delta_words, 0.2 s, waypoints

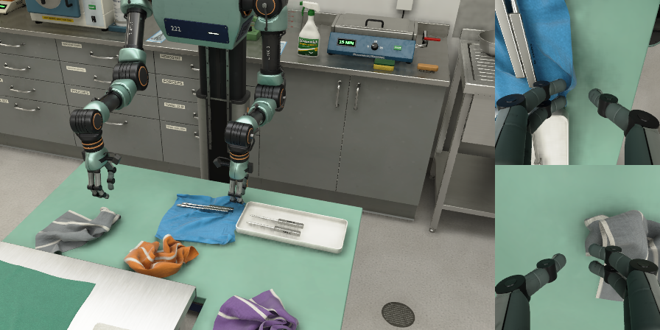R -422 947 1301, 12 99 -4, -32 0 -95, 27, tips 0 -23 145, 12 21 147, -12 21 146. L -13 1005 1357, 2 100 5, 31 -5 95, 26, tips 0 22 146, 12 -21 146, -12 -21 147. Base. Camera 1884, 1 55 84, 100 -1 0

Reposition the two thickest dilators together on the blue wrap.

R right 0 open 1t500500500i500501500m500500500 L up 7 away 2 open 6t500503500i500497500m500497500 B500500500
